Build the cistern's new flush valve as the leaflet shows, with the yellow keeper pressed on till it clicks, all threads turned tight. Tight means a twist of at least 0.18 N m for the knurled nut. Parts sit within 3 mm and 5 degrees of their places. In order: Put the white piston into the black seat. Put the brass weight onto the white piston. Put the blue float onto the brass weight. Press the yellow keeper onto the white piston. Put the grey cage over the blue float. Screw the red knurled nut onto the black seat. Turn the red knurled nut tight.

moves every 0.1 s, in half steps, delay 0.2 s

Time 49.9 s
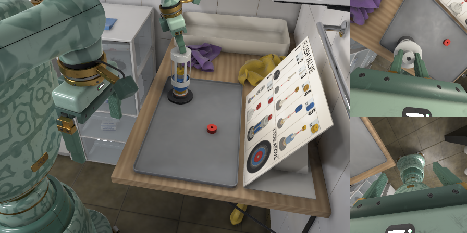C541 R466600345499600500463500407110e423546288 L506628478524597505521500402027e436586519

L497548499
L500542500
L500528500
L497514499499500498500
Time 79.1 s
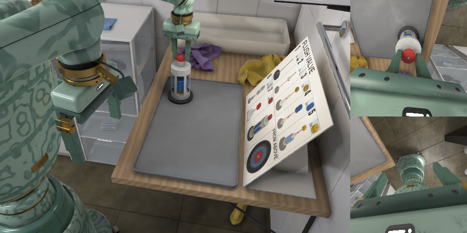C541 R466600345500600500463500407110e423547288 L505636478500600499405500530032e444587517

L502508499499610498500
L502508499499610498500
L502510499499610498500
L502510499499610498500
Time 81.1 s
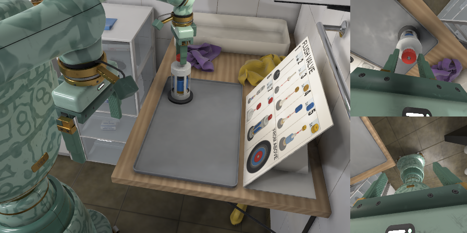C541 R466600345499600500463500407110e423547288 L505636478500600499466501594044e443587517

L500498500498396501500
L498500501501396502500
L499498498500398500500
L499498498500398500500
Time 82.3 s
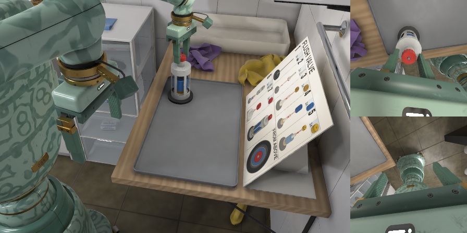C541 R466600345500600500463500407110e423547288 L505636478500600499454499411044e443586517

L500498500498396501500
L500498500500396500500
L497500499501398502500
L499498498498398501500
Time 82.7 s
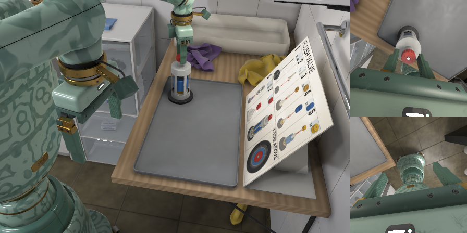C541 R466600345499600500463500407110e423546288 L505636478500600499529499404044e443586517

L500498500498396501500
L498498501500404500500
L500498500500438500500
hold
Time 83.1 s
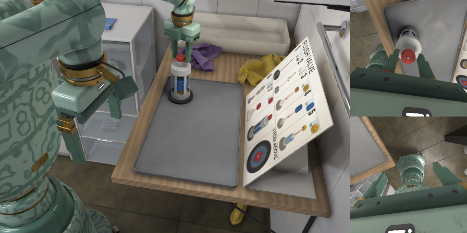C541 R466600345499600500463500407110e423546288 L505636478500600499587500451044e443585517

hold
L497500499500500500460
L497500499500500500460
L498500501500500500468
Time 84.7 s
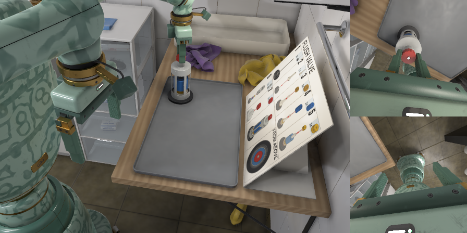C541 R466600345500600500463500407110e423547288 L505636478500600499516499401032e443586517

L500512500500610500500e501502502
L500512500500610500500e498502501
L500512500500608500500e498502501
L500512500500608500500e498502501
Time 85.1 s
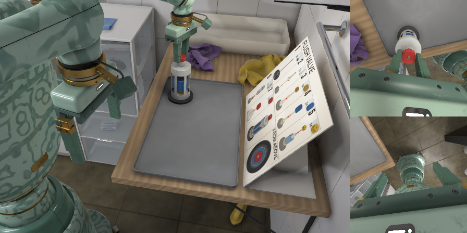C541 R466600345500600500463500407110e423547288 L505636478500600499431499428032e443586517

L500512500499610498500e499504503
L500512500499610498500e498504501
L500512500502610499500e498502501
Re502500499 L500512500502608499500e500504500
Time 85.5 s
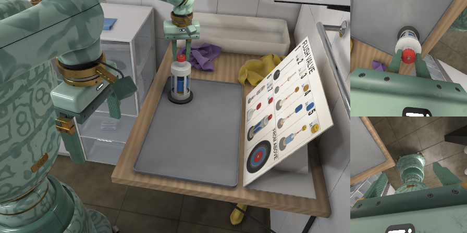C541 R466600345500600500463500407110e423547288 L505636478500600499401500490032e443587517

L500512500500608500500
L500512500499610498500
L500512500499610498500
L500512500500608500500
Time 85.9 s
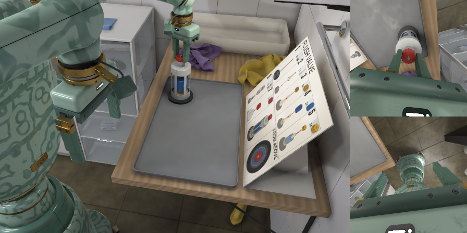C541 R466600345500600500463500407110e423547288 L505636478500600499424500565032e444587517

L500512500500610500500
L502512499500610500500
L502512499500610500500
L500514500499604498500e497508499
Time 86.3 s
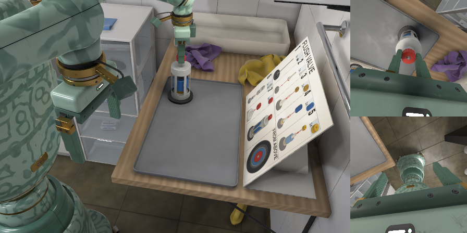C541 R466600345500600500463500407110e423547288 L505636478500600499505501600032e443587517

L500512500499566498500e497508499
L500512500500524500500e499504498
Le501500497
hold
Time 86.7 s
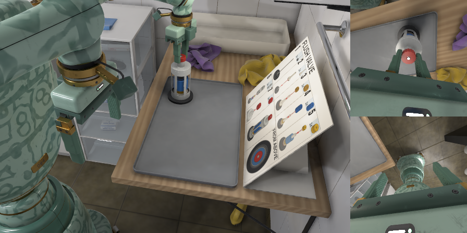C541 R466600345500600500463500407110e423547288 L505636478501600499558500581032e443588517

hold
L502510499500500500513
L502508499500498500500
L502502499500484500500
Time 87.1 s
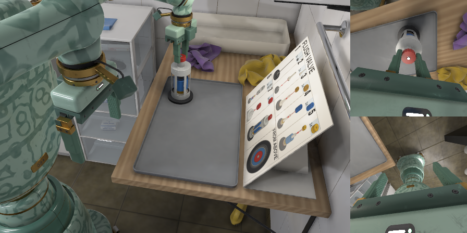C541 R466600345500600500463500407110e423547288 L505636478501600499560500580031e443588517

L499490498500466500500
L497490499500436500500
L500496500500416500500
L500500500498440501500
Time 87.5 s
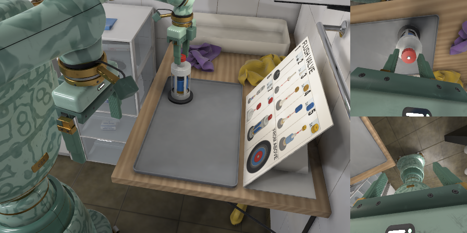C541 R466600345499600500463500407110e423547288 L505636478500600499544501590044e443588517

hold
L500498500500498500500
L500498500500500500460
L500500500500500500460
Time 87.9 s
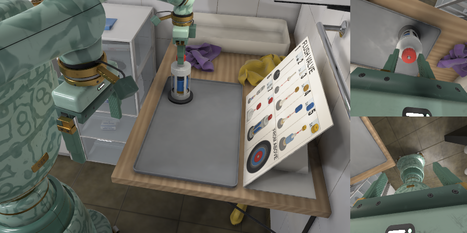C541 R466600345499600500463500407110e423547288 L505636478500600498511501599044e443587517

L497500499500500500469
hold
L499502498501504502500
L500506500501516502500
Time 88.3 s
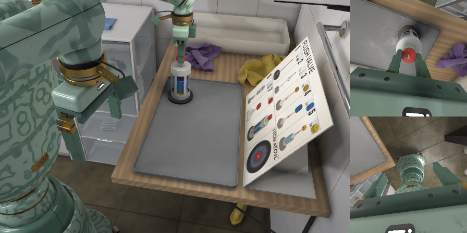C541 R466600345499600500463500407110e423547288 L505636478500600498511502599031e443587517

L498512501500536500500
L497514499502566499500
L497514499502584499500
L498514501498560501500
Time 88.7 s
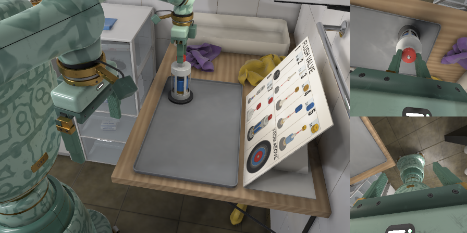C541 R466600345500600500463500407110e423547288 L506636478500600499529501596032e444587517

L498512501499526503500
hold
hold
L498510501500504500529
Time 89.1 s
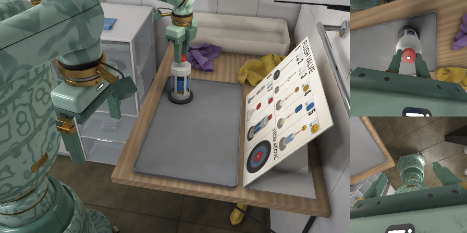C541 R466600345500600500463500407110e423547288 L506636478500600499559501581031e444587517

L498506501500504500540
L498490501500504500540
L497466499500504500540
L491434497500502500540
L480418492500502500540
L468422488500502500524
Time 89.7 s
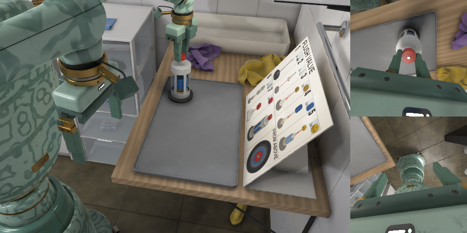C541 R466600345499600500463500407110e423547288 L505633478500600499560501580035e444587517

L459436484501500502500
L460456486
L468474488
L483490492
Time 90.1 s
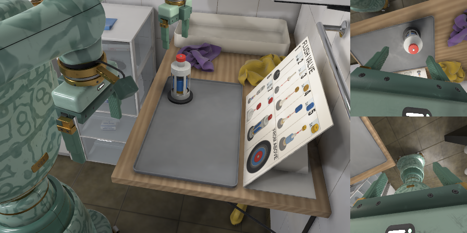C541 R466600345499600500463500407110e423547288 L499617475501600499560500580090e443585517

L493498497
hold
hold
hold
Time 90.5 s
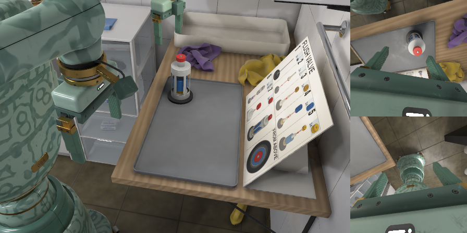C541 R466600345499600500463500407110e423547288 L495614474500600499560500580090e442585517

hold
hold
hold
hold
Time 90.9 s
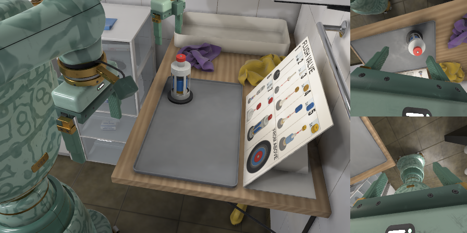C541 R466600345499600500463500407110e423547288 L495614474500600499560501580090e442585517

hold
hold
hold
hold
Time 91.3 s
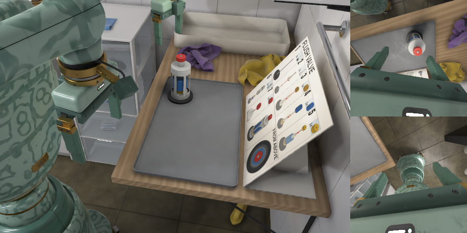C541 R466600345499600500463500407110e423547288 L495614474500600499560501580090e442585517

done
